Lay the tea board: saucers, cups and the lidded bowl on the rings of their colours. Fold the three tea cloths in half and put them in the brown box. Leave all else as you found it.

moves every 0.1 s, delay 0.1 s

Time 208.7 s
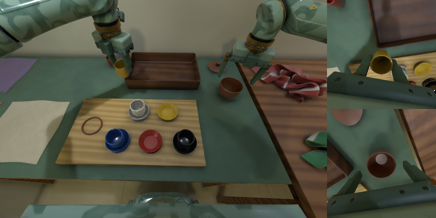C557 R570584343500600499594500465110e614528286 L463577347500600501591501459051e408529301 E500556

L539500470499503500500
L539500469499503500500
L538500469500503499500
L538499470500503499500
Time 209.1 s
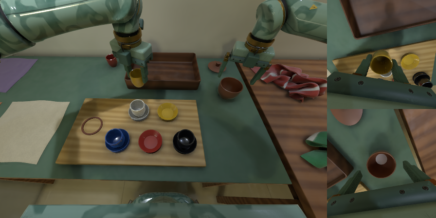C557 R570584343500600499594500465110e614528286 L477578336499600500590501455051e414527303 E500556

L537499470500503500500
L537499471500503500500
L534500473500503500500
L527504478499503499500
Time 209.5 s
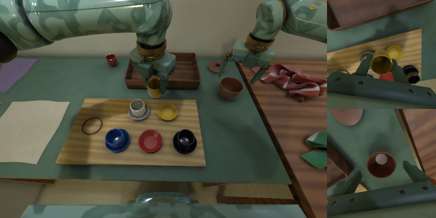C557 R570584343500600499594500465110e614528286 L493578324499600501588501452051e425524306 E500556

L520509484
L511515491
L504518496
L501517499
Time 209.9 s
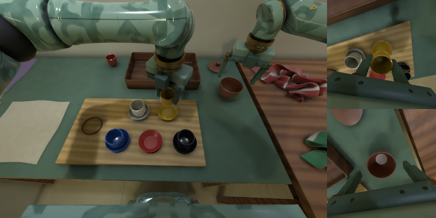C557 R570584343500600499594500465110e614528286 L504581315500600500586500449051e432525307 E500556

L500513499e500513501
L500507499
hold
hold
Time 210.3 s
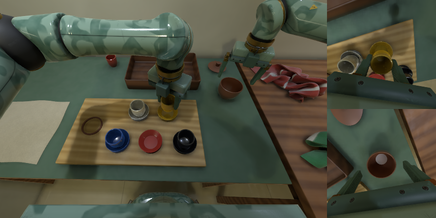C557 R570584343500600499594500465110e614528286 L504587315500600500586500449051e432530307 E500556

hold
L500501500
L500503500
L500504500
L500504499
L500504499
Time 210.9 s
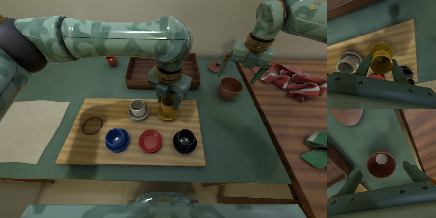C557 R570584343500600499594500465110e614528286 L504588315500600500586500449051e432531307 E500556

L499504500
L499505500
L500505500
L500504500
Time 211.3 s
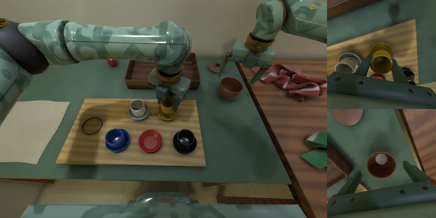C557 R570584343500600499594500465110e614528286 L504590315500600500586500449051e432532307 E500556

L500504500
L500504499
L500505499
L500504499
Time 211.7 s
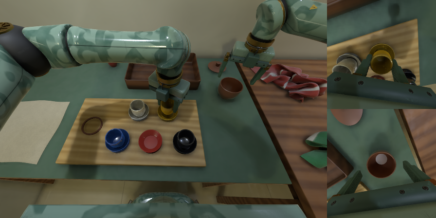C557 R570584343500600499594500465110e614528286 L504593315500600500586500449051e432534307 E500556

L500504500
L500503500
L500503499
L500502499
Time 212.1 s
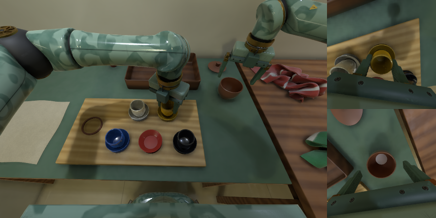C557 R570584343500600499594500465110e614528286 L504594316500600500586500449051e432535307 E500556

hold
L500501500
L500501499
L500501499
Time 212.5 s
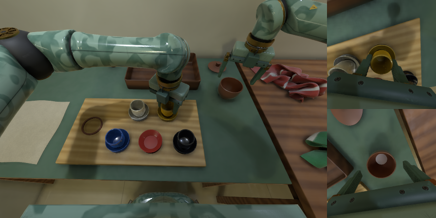C557 R570584343500600499594500465110e614528286 L504595315500600500586500449051e432536307 E500556

L500501499
hold
L500499500
hold
hold
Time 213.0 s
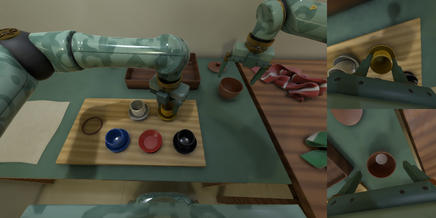C557 R570584343500600499594500465110e614528286 L504596316500600500586500449051e432536307 E500556

hold
hold
hold
L499500499500500500522
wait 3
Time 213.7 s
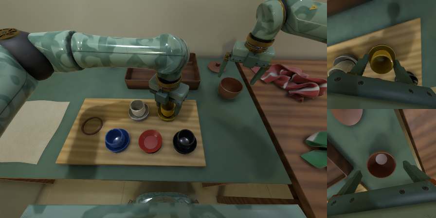C557 R570584343500600499594500465110e614528286 L504596316500600500586500449065e432536307 E500556

L500499499
L500492499
L500483499
L499473501
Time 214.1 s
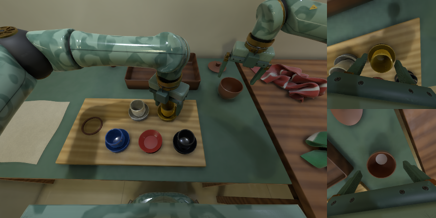C557 R570584343500600499594500465110e614528286 L504594315500600500586500449073e432535307 E500556

L498466502
L490469510502499500500
L480478521504497499500
L471489532505495498500
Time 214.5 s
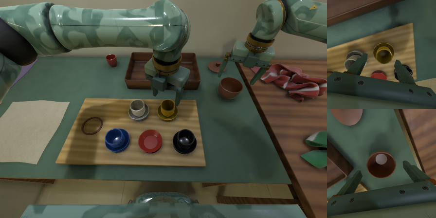C557 R570584343500600499594500465110e613528286 L501582318501600502586501450073e430526307 E500556

L466496538506494498500
L464499539507494498500
L463499539507494498500e472511493
L463499540507494498500e476512493
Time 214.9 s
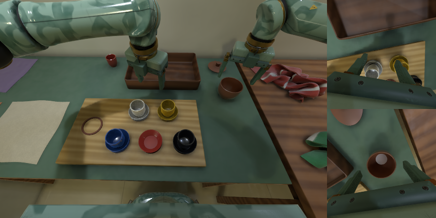C557 R570584343500600499594500465110e614528286 L487580334504599511590501457073e419527305 E500556

L463499540506494499500e479511493
L463499540507494499500
L463499540507494498500
L463499540507494498500
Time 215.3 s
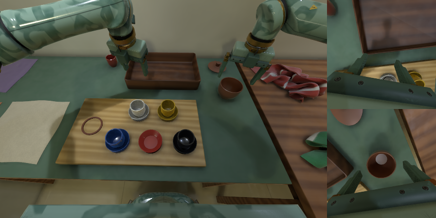C557 R570584343500600499594500465110e614528286 L472580351505598520594503465073e409531302 E500556

L463499540507494498500
L464499540507494498500
L464499540507494498500
L463498540508494498500
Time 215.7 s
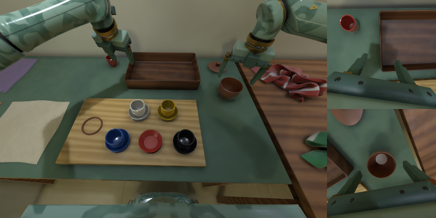C557 R570584343500600499594500465110e614528286 L457580368506596528596502473073e405535300 E500556

L463498540508494498500
L465498538507494498500
L467499537507495498500
L471500532506495498500
